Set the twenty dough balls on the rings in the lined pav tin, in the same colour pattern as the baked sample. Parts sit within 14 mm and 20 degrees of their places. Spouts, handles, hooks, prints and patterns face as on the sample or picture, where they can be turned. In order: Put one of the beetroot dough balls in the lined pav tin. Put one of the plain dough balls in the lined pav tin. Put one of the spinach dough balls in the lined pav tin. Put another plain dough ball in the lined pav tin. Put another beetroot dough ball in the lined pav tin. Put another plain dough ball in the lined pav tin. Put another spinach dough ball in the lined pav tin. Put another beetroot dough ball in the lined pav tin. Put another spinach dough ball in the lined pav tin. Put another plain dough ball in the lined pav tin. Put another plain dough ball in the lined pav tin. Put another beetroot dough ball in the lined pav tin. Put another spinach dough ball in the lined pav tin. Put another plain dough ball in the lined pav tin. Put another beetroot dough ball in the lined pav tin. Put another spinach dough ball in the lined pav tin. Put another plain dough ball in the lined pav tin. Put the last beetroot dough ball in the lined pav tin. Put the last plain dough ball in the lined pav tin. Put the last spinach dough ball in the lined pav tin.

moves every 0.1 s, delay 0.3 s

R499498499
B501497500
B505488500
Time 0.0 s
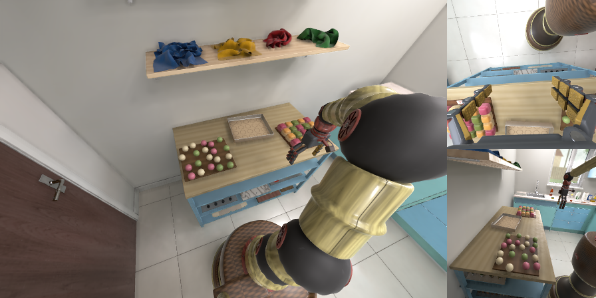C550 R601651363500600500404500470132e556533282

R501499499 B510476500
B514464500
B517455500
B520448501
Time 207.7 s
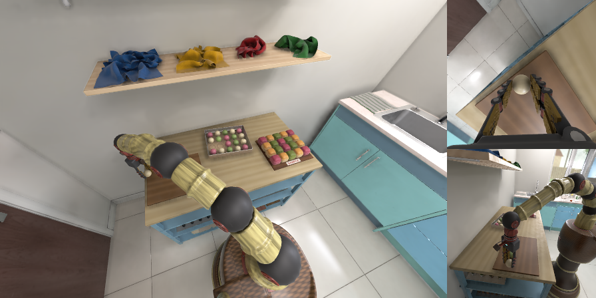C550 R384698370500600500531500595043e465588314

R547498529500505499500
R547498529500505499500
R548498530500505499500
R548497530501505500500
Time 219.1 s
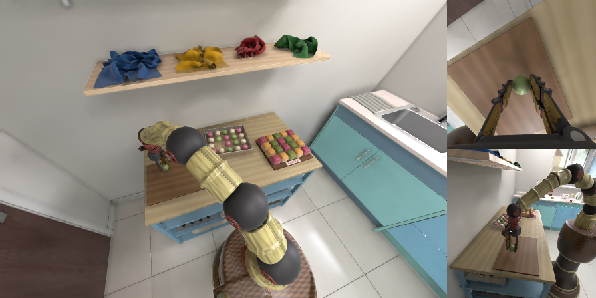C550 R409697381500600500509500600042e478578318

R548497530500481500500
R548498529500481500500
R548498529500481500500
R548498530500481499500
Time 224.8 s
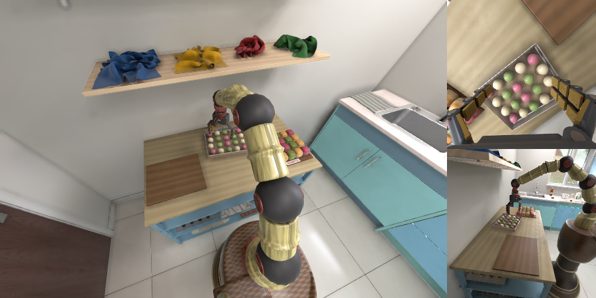C550 R498675426500600500409500541131e523562333

hold
hold
hold
hold
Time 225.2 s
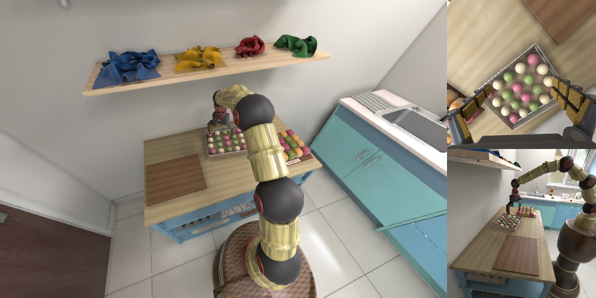C550 R498675426500600500409500541131e523562333

done
